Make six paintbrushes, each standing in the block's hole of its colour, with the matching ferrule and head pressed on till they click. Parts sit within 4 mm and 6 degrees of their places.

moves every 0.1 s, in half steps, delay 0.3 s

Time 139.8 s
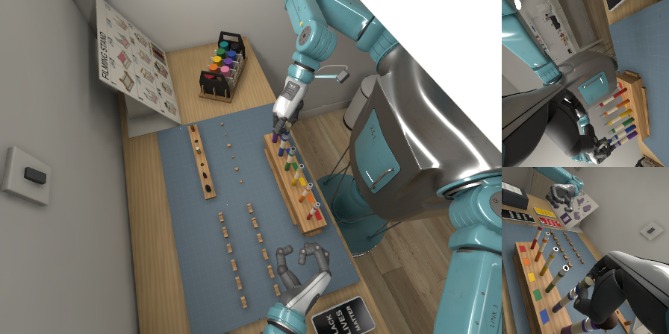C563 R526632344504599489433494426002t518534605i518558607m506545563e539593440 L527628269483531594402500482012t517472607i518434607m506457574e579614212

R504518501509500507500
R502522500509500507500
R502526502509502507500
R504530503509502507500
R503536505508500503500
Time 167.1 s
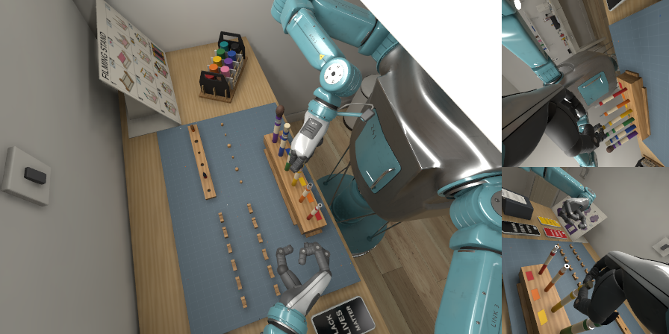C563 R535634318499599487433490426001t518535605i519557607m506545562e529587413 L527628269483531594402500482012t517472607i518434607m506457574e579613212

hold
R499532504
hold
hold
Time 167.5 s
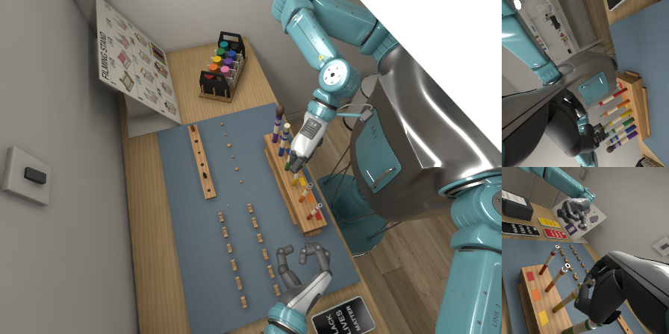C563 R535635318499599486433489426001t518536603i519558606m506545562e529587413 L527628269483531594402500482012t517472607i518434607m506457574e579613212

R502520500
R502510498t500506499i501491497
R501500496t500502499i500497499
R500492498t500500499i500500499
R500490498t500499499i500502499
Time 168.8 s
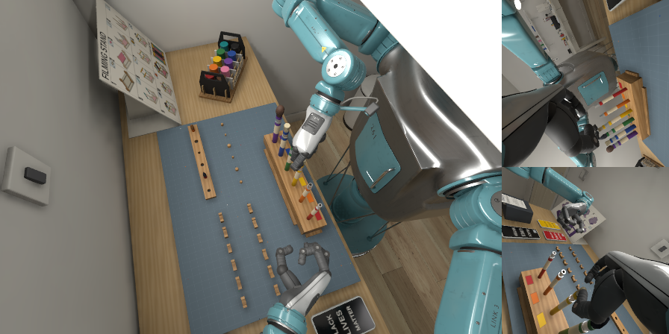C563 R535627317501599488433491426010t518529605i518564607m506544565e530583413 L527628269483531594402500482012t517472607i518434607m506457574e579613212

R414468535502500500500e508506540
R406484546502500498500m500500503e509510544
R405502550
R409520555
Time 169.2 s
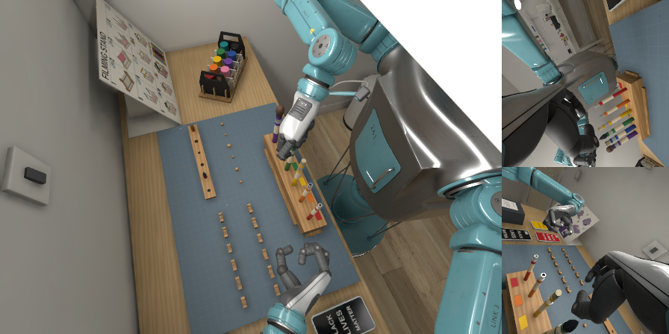C563 R522619322501599488433492426011t518529606i518565607m506544572e532583419 L527628269483531594402500482012t517472607i518434607m506457574e579613212

R412532557502500500500
R418542560
R422548559
R422552559502502500500
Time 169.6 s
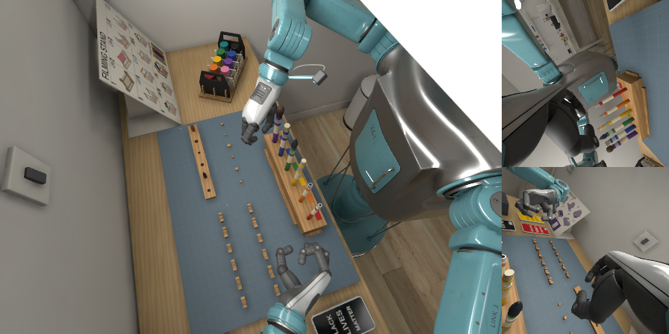C563 R503622333502599489433493426011t518529606i518565607m506544574e533589427 L527628269483531594402500482012t517472607i518434607m506457574e579614212

R422552559
R422552559502500500500
R424552559502500500500e501526508
R424552559
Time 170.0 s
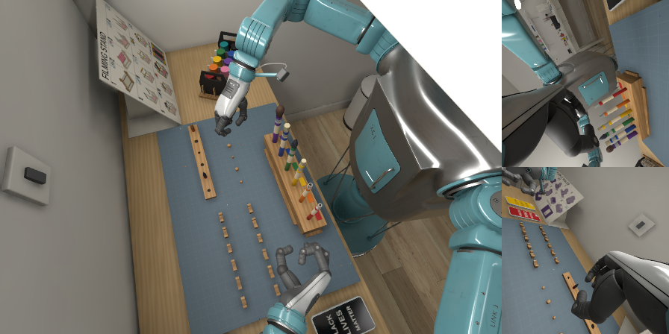C563 R487632346502599490433494426011t518529606i518565607m506544574e534597433 L527628269483531594402500482012t517472607i518434607m506457574e579614212

R422550559502500500500
R422550557
R422550557502500500500
R424550557
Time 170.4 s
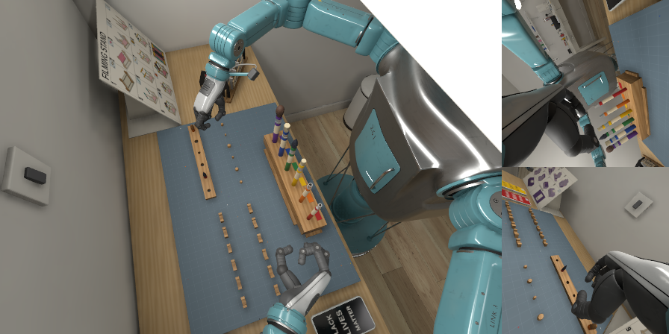C563 R471643358503600491433495426011t518529606i518565607m506544574e534603433 L527628269483531594402500482012t517472607i518434607m506457574e579614212

R429550556502500500500
R445546542
R466538525
R486522512
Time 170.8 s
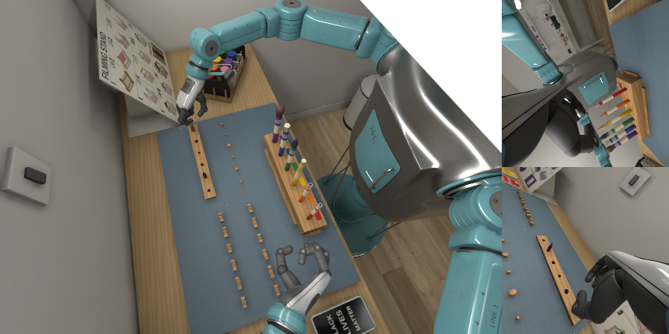C563 R455653370503600492433496426011t518529606i518565607m506544574e531610427 L527628269483531594402500482012t517472607i518434607m506457574e579614212

R495508505
hold
hold
R500500498
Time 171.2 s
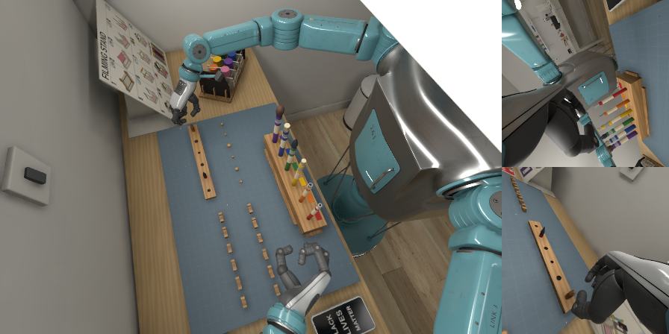C563 R451658374503600492433496426011t518529606i518565607m506544574e530613423 L527628269483531594402500482012t517472607i518434607m506457574e579614212

hold
hold
R503516494t500500501
R504534490
R503548494
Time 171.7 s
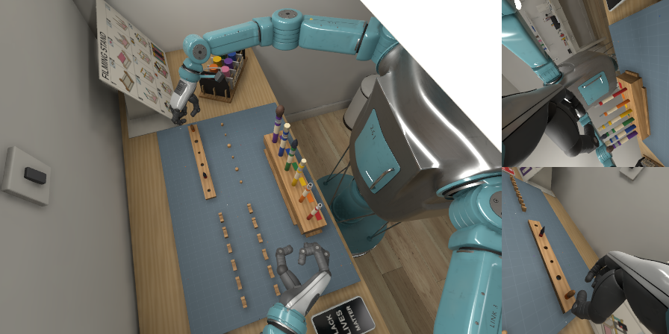C563 R451659374503600492433496426011t518529606i518565607m506544574e530613423 L527628269483531594402500482012t517472607i518434607m506457574e579614212

R500550498t500503500i500498501e501518496
R500544500t500505500i501496501
R500530500i501495500
R500516500i501495500
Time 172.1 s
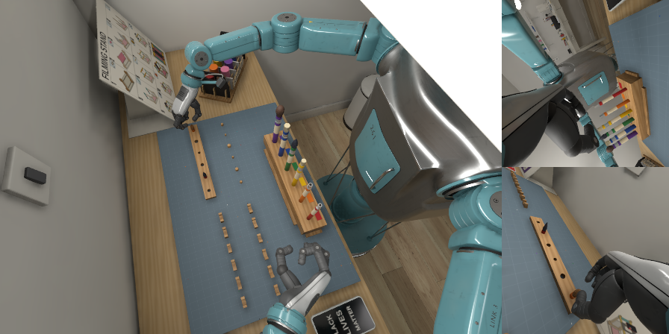C563 R451666372503600493433496426011t518529607i517565607m506544574e530616423 L527628269483531594402500482012t517472607i518434607m506457574e579614212

Ri500495500
Rt500501500i500495500
Rt499502500i500495500
Rt500500499i500498499
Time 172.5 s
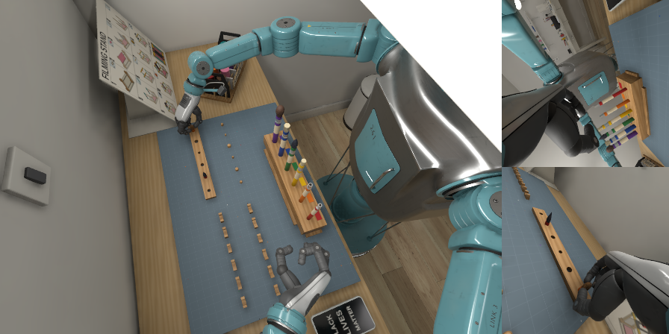C563 R451671372503600492433496426003t518534607i519560608m506544574e530618422 L527628269483531594402500482012t517472607i518434607m506457574e579614212

Rt501504497i501496497m500500498
Rt501508495i501493495m500500497
R500494500i502493495m500500497
R502472498t501509496i502491496m500500497
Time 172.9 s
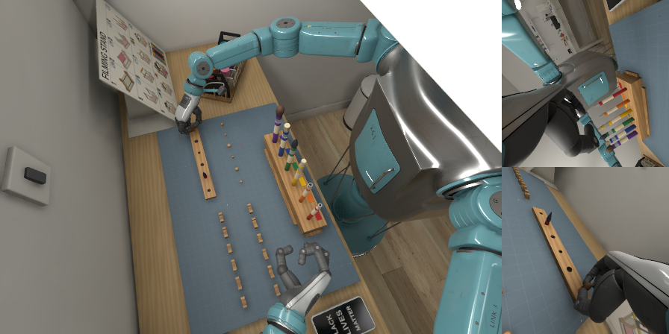C563 R451671372503600492433496426002t518533607i518557608m506544574e530618422 L527628269483531594402500482012t517472607i518434607m506457574e579614212

R507446495m500500497
R530430478t500506498i500494497m500500497
R553428460t500504499i499496498m500500497
R569432448t500504498i500495497m500500497
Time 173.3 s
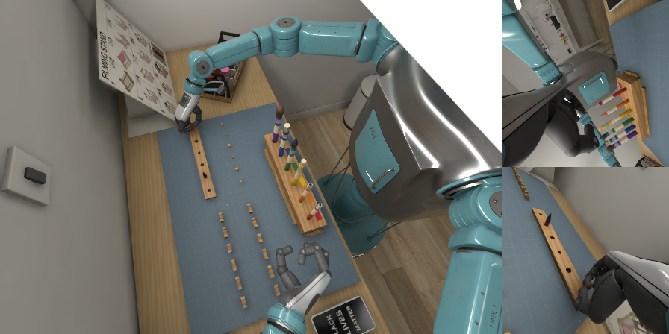C563 R451668372503600492433496426000t518535605i520556608m507544570e530616423 L527628269483531594402500482012t517472607i518434607m506457574e579614212

R573436445t501506498i501494497m500500497e512456530
R574436443t501507497i501493496m500500497
R576438443t501508496i502492495m500501498
R576440443t501509496i502491495m500501498
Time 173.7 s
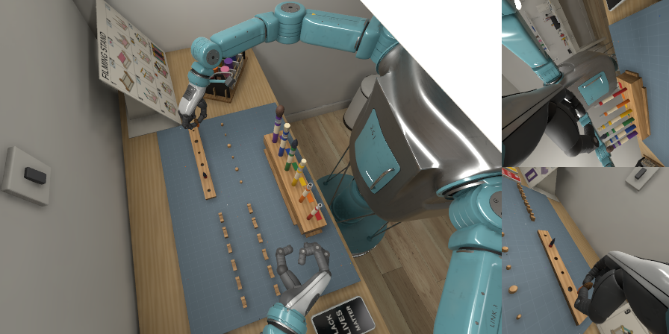C563 R462653364502600493433496426000t518535606i519556608m507544566e533607431 L527628269483531594402500482012t517472607i518434607m506457574e579614212

R576440443t501510495i502490494
R578444439
R581450438
R583458436e495462477
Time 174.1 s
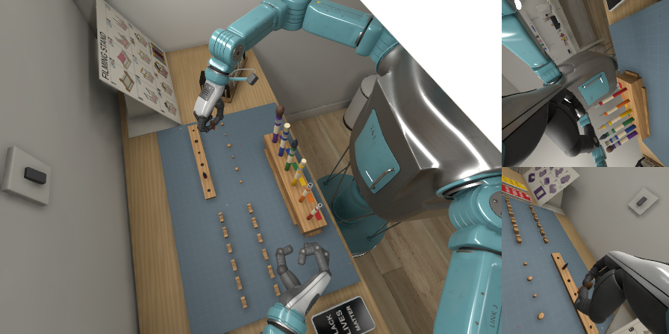C563 R478640352502600493433496426000t518535606i519556608m507545563e534600432 L527628269483531594402500482012t517472607i518434607m506457574e579614212

R585464434500500500500e494460471
R587472435e493462465
R587478433
R587484433
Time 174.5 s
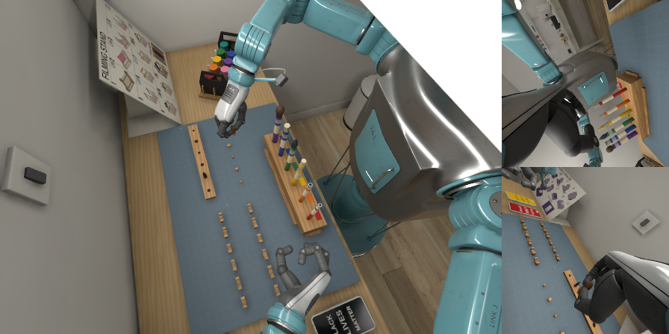C563 R495630339502600493433496426001t518535606i519556608m507545562e533592428 L527628269483531594402500482012t517472607i518434607m506457574e579614212

R590488431
R589494433
R590498431
R588500431e498470421
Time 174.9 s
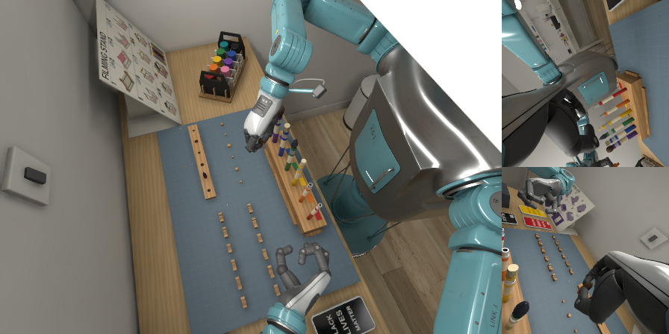C563 R513626325502600493433496426001t518535606i519556608m507545562e531586418 L527628269483531594402500482012t517472607i518434607m506457574e578614212

R583502436e504468420
R564512453
R541520470
R518518487
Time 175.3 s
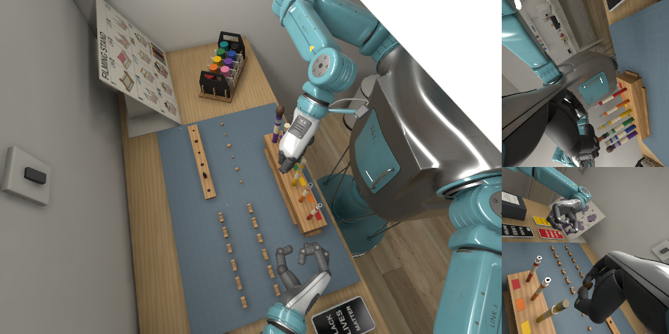C563 R532625310502600493433496426001t518535606i519556608m507545562e530580402 L527628269483531594402500482012t517472607i518434607m506457574e579614212

Rt501506497i501493496
Rt501503499i501496498
hold
hold
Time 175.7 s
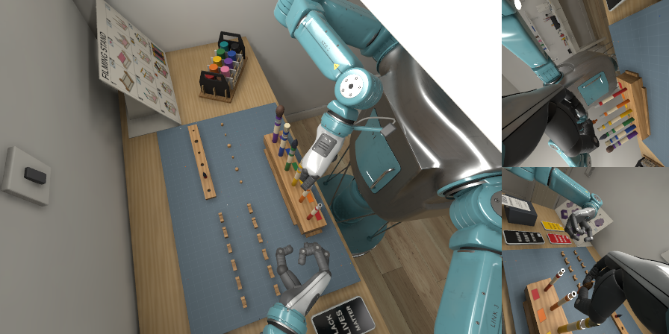C563 R539628305502600493433496426001t518535606i519556608m507545562e530579396 L527628269483531594402500482012t517472607i518434607m506457574e579613212

R498508500496500499500t501504498
R498514502492500499500
R500516502492500499500t501506498i501494497
R500512500
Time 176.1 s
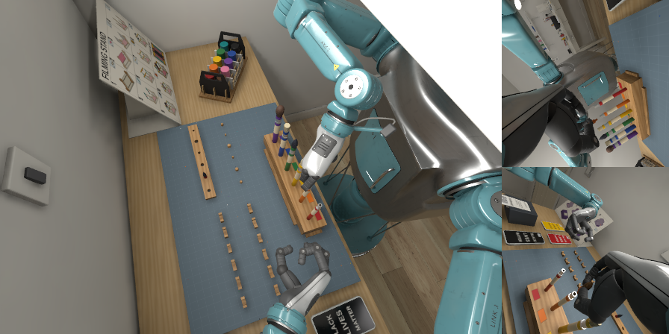C563 R539628305502600492433496426001t518535606i519556608m507545562e530580397 L527628269483531594402500482012t517472607i518434607m506457574e579613212

R500508500
R500508500
R500510502
R500510502t501507497i501493496
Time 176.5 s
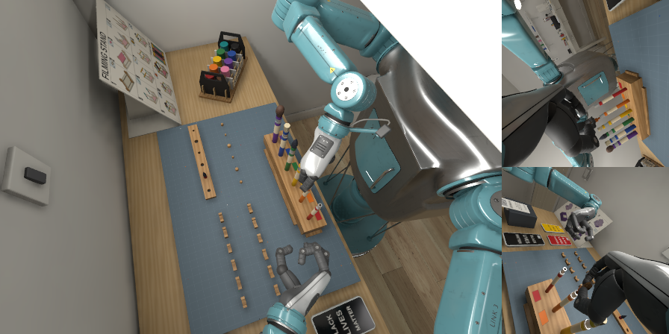C563 R539631305503599488433493426001t519535606i519556608m507545562e529583398 L527628269483531594402500482012t517472607i518434607m506457574e579613212

Rt500508497i501492496
R500508502t500509496i501491495
Rt501510496i502490495
Ri502489494
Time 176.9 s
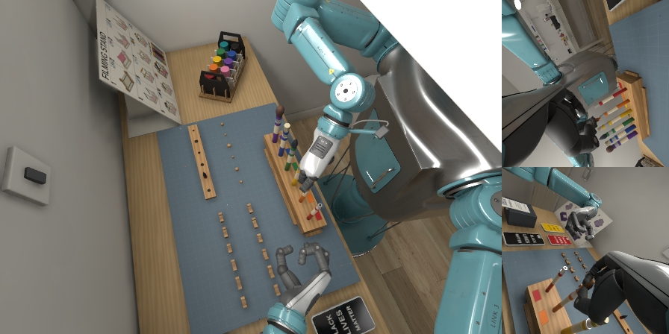C563 R539632305503599488433493426000t519535606i519556608m507545562e529583398 L527628269483531594402500482012t517472607i518434607m506457574e579613212

hold
R500506500
hold
hold
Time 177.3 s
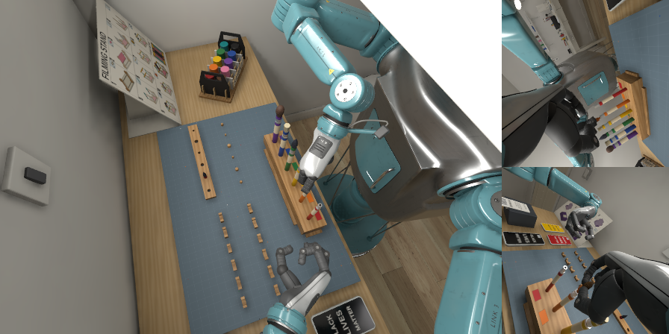C563 R539632305503599488433493426000t518536605i523555608m507545562e529583398 L527628269483531594402500482012t517472607i518434607m506457574e579613212

R502506500505500505500
R502506498506502511500
R502506498508502513500
R504508499508502511500
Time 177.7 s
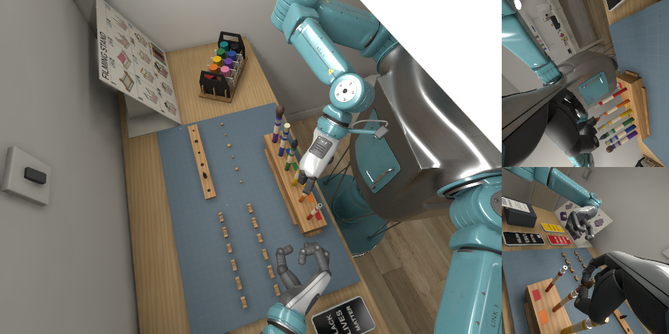C563 R539632305502599488433493426000t518536605i523555608m507545562e529583398 L527628269483531594402500482012t517472607i518434607m506457574e579613212

R502510500507500507500
hold
R500510502
Rt503509496i498489493
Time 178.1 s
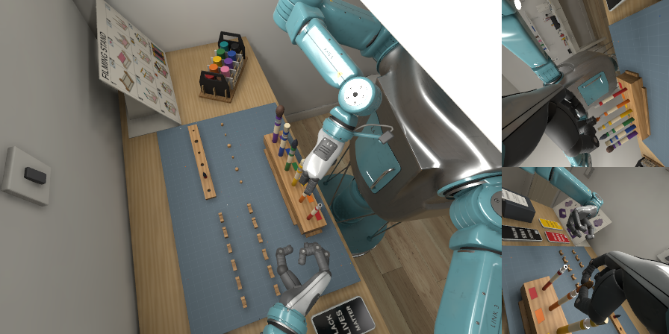C563 R539632305494600493433491427000t518536605i523555608m507545562e530580394 L527628269483531594402500482012t517472607i518434607m506457574e579613212

hold
hold
hold
R500512500500500500500
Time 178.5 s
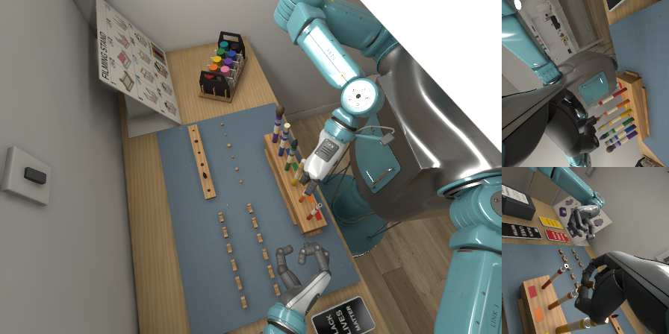C563 R539632305493600494433491426000t518536605i522555608m507545562e530580394 L527628269483531594402500482012t517472607i518434607m506457574e579613212

R500516502
R502520502500500500500
R502524502
R499528504500500498500
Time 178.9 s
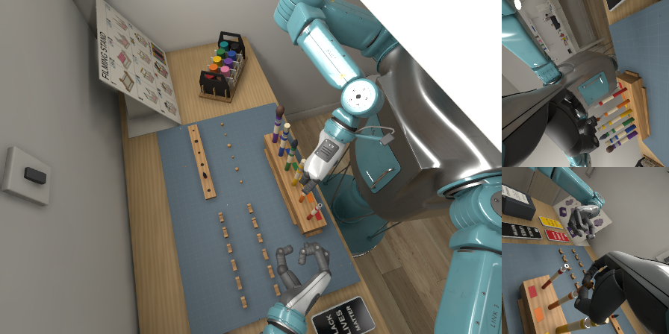C563 R539633305493600493433490426000t518535605i520556608m507545562e530580394 L527628269483531594402500482012t517472607i518434607m506457574e579613212

R499532504500500498500t501510496i501489495
R499536504500500498500
R501534504
Rt500509498i494493498
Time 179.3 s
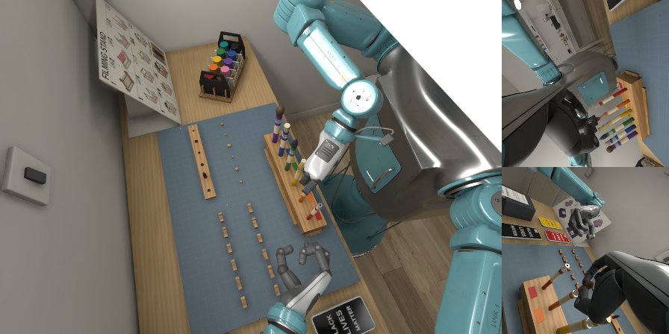C563 R539634305493599492433489427000t518536604i521556607m507545562e529582394 L527628269483531594402500482012t517472607i518434607m506457574e579613212

hold
hold
Ri500490497
hold
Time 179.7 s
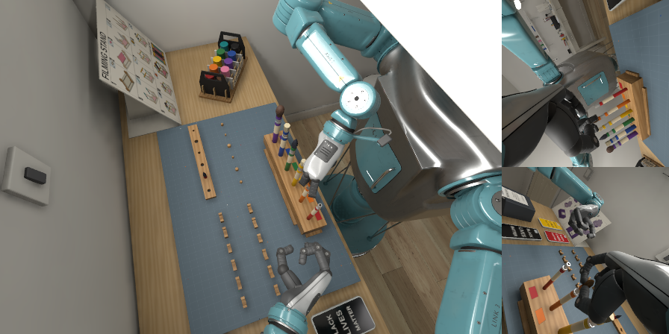C563 R539635305493599490433488427000t516537602i522555605m507545562e529582395 L527628269483531594402500482012t517472607i518434607m506457574e579613212

hold
R500520500
R503510496t503506499i501492498e502496490
R503500494t501502500i500497500e503488494
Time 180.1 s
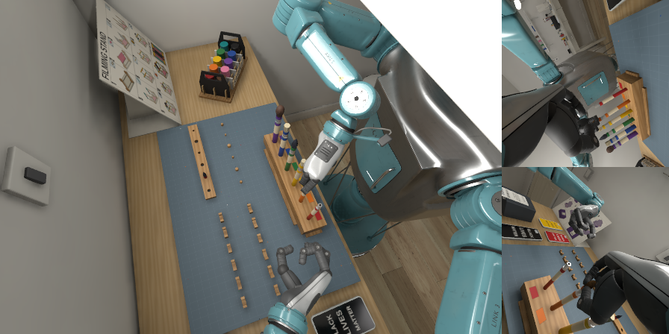C563 R539635305493599490433488427000t515537602i520556605m506545562e529583395 L527628269483531594402500482012t517472607i518434607m506457574e579613212

R501492496t500500499i500501499
R500488498500500500500t500499499i500502499
R498488500t500498501i500502499
R498486500t500497500i500502499
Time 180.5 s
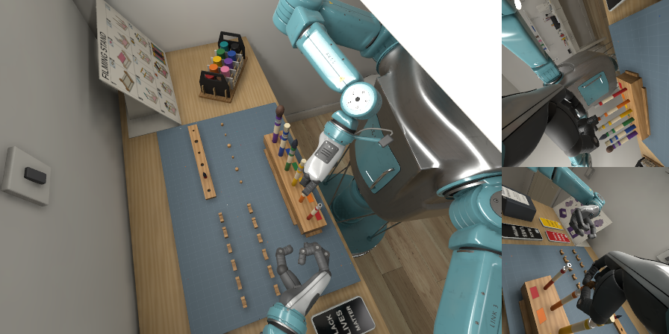C563 R540634304494599492433490427000t515537604i520555606m507545562e530581394 L527628269483531594402500482012t517472607i518434607m506457574e579614212

R500480500t499494501i499506500m500500502
R500466500t501494502i498508502m500500503
R496458501t502497502i498507502m500498509
R476468508i499502501m500498508
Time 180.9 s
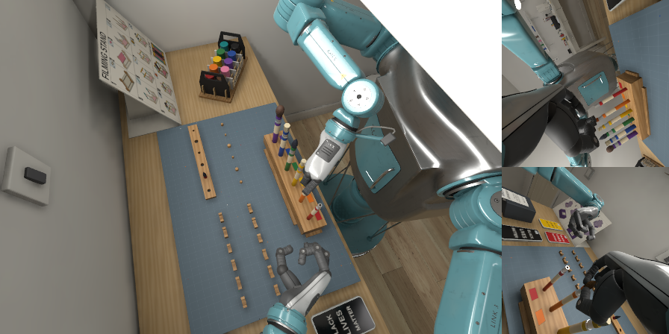C563 R539631304494599492433490427002t515534603i520558605m507545562e530579394 L527628269483531594402500482012t517472607i518434607m506457574e579613212

R451488515500500498500t501500501m500499507
R424502523t501499501
R406506530501500496500m500500502e493524547
R400510533i499500501e495524548
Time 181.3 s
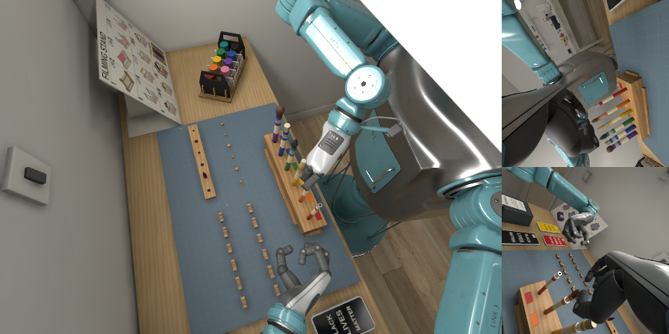C563 R536625305494599492433489427009t517530605i518565607m507543571e531578398 L527628269483531594402500482012t517472607i518434607m506457574e579613212

R400514531500500498500
R400522531500500498500m500500501
R402530531501500496500
R404538532
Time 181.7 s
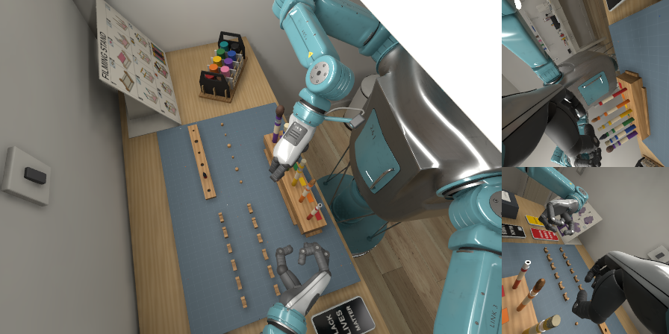C563 R517626311496600492433491426009t517530606i518565608m507543574e529583407 L527628269483531594402500482012t517472607i518434607m506457574e579614212

R406542530500500498500e494538513
R409550528500500498500e495536507
R413556527500500498500e494538499
R417562526500500498500e493542493
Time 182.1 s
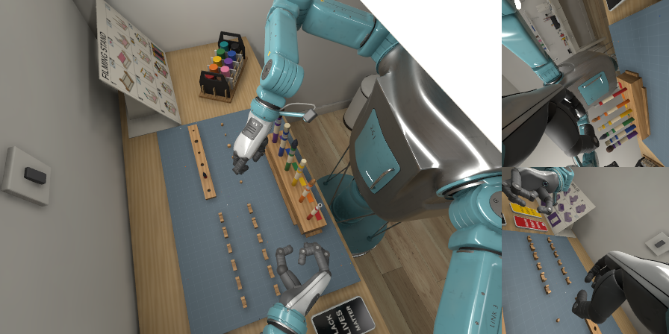C563 R497633318499600493433494426009t518530606i517565608m507543574e528592412 L527628269483531594402500482012t517472607i518434607m506457574e579614212

R419562524500500498500
R421564524500500498500
R426562523500500498500
R445556516
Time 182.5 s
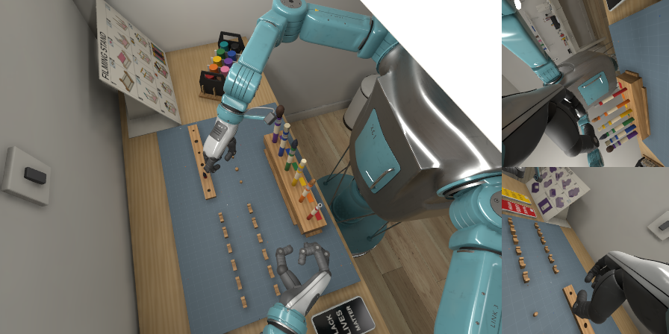C563 R479644323501600493433495426009t518530606i517565608m507543574e526600410 L527628269483531594402500482012t517472607i518434607m506457574e579614212

R468544509500500500500
R487524504
hold
hold
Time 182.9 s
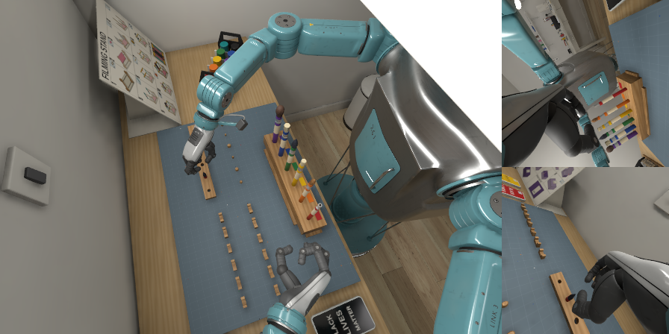C563 R466657328503600493433497426009t518530606i517565608m507543574e526609405 L527628269483531594402500482012t517472607i518434607m506457574e579614212

R500500500
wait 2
R501518496
R503536494
R503550494
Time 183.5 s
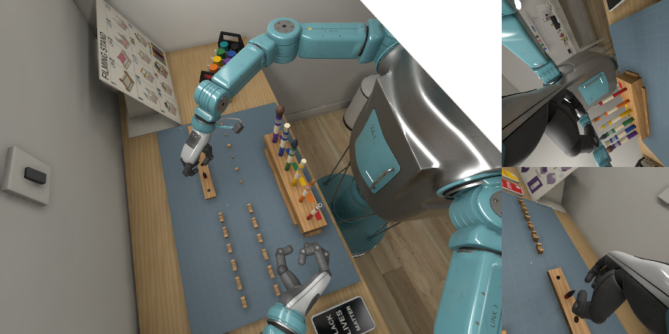C563 R465658328503600493433497426009t518530606i517565608m507543574e526609405 L527628269483531594402500482012t517472607i518434607m506457574e579614212

R503550496t500502500i500497500e501520496
R502544498t500505500i501495500e501516496
R500530500i501495499
Ri501495499
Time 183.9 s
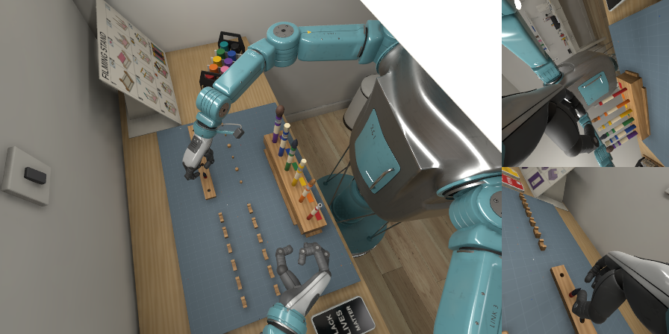C563 R466666327503600493433497426009t518530606i517565608m507543574e526614404 L527628269483531594402500482012t517472607i518434607m506457574e579614212

R500506500i500495500
Rt500501500i500496500
Rt500498500i499500500
Rt501502498i501497498m500500499
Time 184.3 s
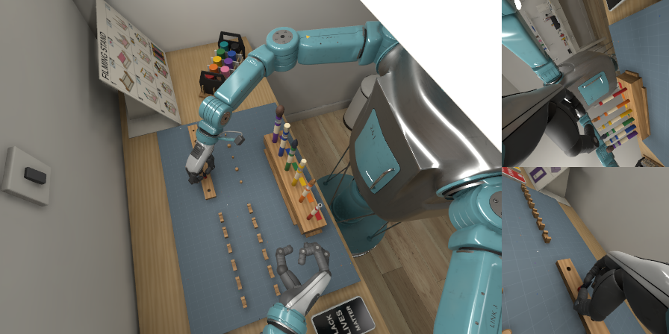C563 R466671327503600493433497426001t518534606i519559607m507543574e526615404 L527628269483531594402500482012t517472607i518434607m506457574e579614212

Rt501507496i501494496m500500497
Rt501509495i502492495
R500496500m500500497
R502472500t501509497i502491496m500500497
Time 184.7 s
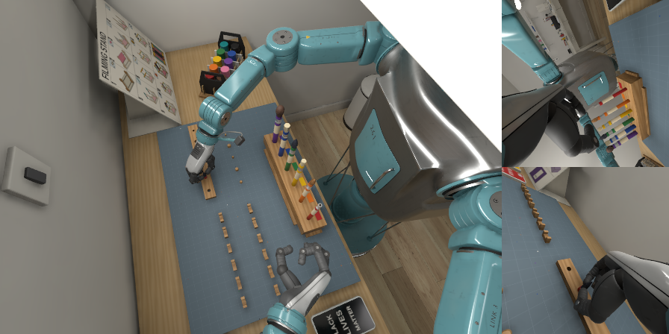C563 R466671327503600493433497426000t518534606i519557607m507543574e526615404 L527628269483531594402500482012t517472607i518434607m506457574e579614212

R509446497m500500497
R533432485m500500497
R559428473t501509496i500490495m500500497
R576430465e501448516
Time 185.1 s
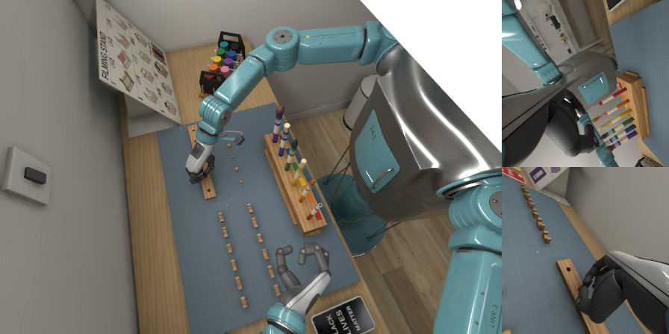C563 R466668327503600493433496426000t518536605i520556607m507543570e526613405 L527628269483531594402500482012t517472607i518434607m506457574e579614212

R582434464m500500497e502448510
R585438463e504452503
R585440463e503456494
R585438461m500501498e504456488
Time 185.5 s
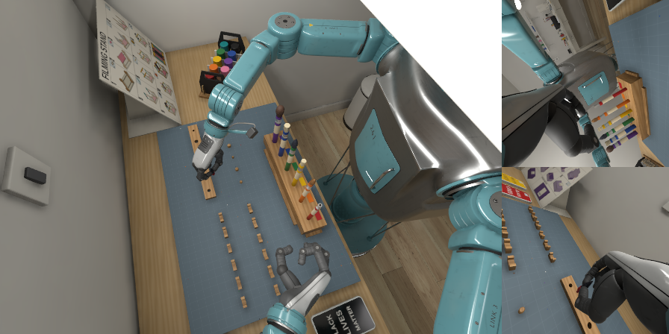C563 R478653321502600493433496426000t518536606i519556608m507543566e526603408 L527628269483531594402500482012t517472607i518434607m506457574e579614212

R585440461e505456483
R587442461e506454475
R589446459
R592452458
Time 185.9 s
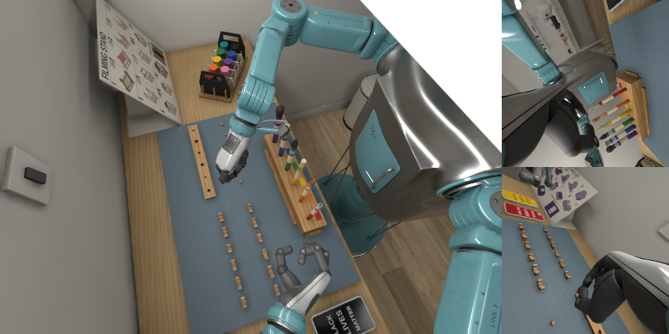C563 R496640313502600493433496426000t518536606i519555608m507544563e527593406 L527628269483531594402500482012t517472607i518434607m506457574e578614212

R594458458
R596466456
R598476457e517458446
R600486455e519462442
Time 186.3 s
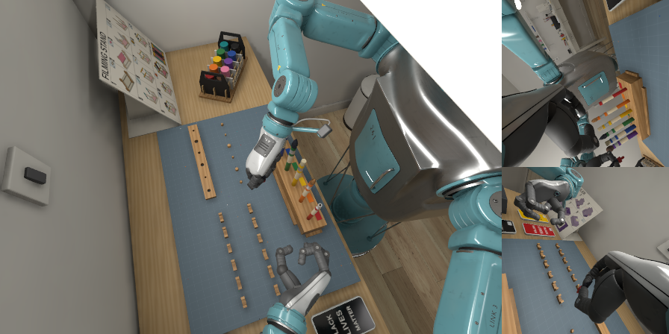C563 R515630305502600493433496426000t518536606i519555608m507544563e528585399 L527628269483531594402500482012t517472607i518434607m506457574e579614212

R596496458
R572512469
R542522480
R517518493
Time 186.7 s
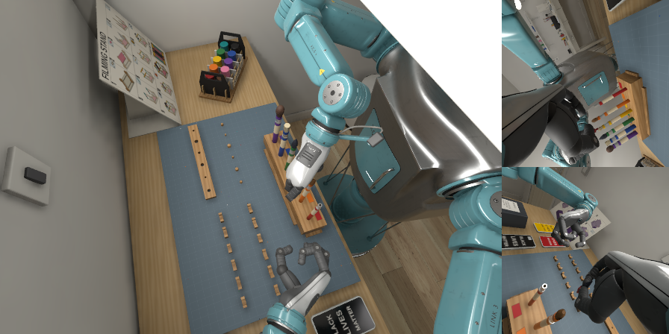C563 R535625295502600493433496426000t518536606i519555608m507544563e532578387 L527628269483531594402500482012t517472607i518434607m506457574e579613212

hold
hold
R498500500
hold
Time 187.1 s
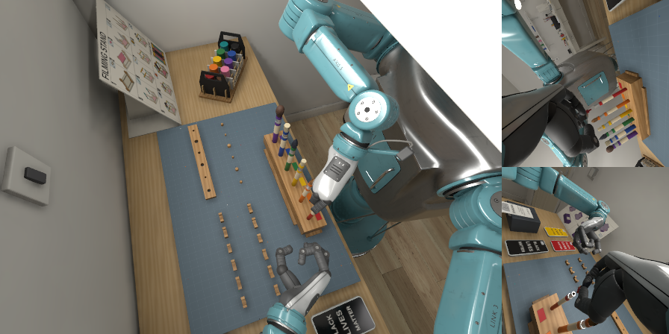C563 R543628292502600493433496426000t518536606i519555608m507544563e532578382 L527628269483531594402500482012t517472607i518434607m506457574e579613212

hold
hold
R500508498499500506500
R500514498496500510500
R502516498
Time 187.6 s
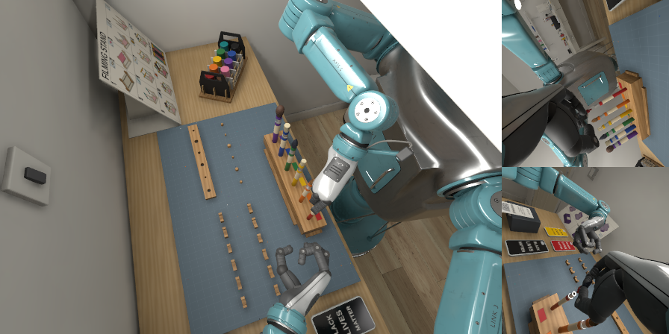C563 R543628292503600493433496426000t518536606i519555608m507544563e532578383 L527628269483531594402500482012t517472607i518434607m506457574e579613212

R502512500498500502500
R500510500
R498508502
R500510502
